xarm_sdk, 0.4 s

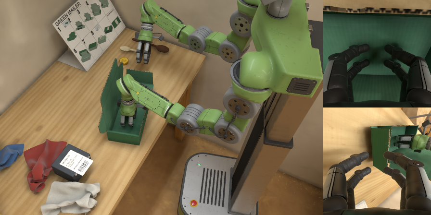R 519 -261 952, -1 70 -72, -1 72 70, 28, tips 18 -24 146, 18 21 145, -18 21 145, -18 -21 145. L 522 24 835, 2 -1 -100, -2 100 -1, 27, tips 18 21 144, 18 -23 144, -18 -23 145, -18 23 144. Base. Camera 232 900 2113, 10 -61 -79, -98 -19 2
right.set_servo_cartesian([519.2, -261.4, 952.1, 135.8, 0.2, -179.2])
right.set_gripper_position(190)
right.move_thumb(18.4, -23.5, 145.9)
right.move_index(18.4, 20.6, 144.9)
right.move_middle(-18.4, 21.0, 144.9)
right.move_ring(-18.4, -21.2, 145.3)
left.set_servo_cartesian([522.2, 23.8, 835.3, -179.3, 1.4, -178.9])
left.set_gripper_position(185)
left.move_thumb(18.5, 20.8, 143.6)
left.move_index(18.4, -22.6, 144.1)
left.move_middle(-18.4, -23.5, 144.8)
left.move_ring(-18.4, 22.6, 144.4)
base.move(0.0, 0.0, 0.0)

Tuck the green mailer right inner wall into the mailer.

right.set_servo_cartesian([520.8, -269.2, 948.8, 136.9, -0.2, -179.3])
right.set_gripper_position(251)
right.move_thumb(18.4, -26.9, 146.2)
right.move_index(18.4, 27.4, 146.1)
right.move_middle(-18.4, 27.3, 146.1)
right.move_ring(-18.4, -26.9, 146.4)
left.set_servo_cartesian([518.0, 27.2, 820.2, -180.1, 1.0, -179.1])
left.set_gripper_position(574)
left.move_thumb(18.6, 53.6, 147.0)
left.move_index(18.4, -48.8, 148.4)
left.move_middle(-18.4, -44.4, 146.7)
left.move_ring(-18.4, 45.1, 146.9)
base.move(-0.1, 0.0, 0.0)
